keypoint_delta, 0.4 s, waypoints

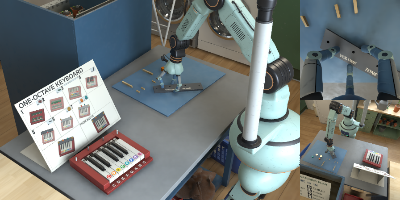R 113 1113 1658, -14 99 -2, 98 14 12, 62, tips 0 -37 147, 35 20 147, -35 19 147. Base. Camera 1140, 1 59 81, 100 -1 0

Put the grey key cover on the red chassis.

R499500500520503503479497497t500510498i487494497m513494497 B500500500
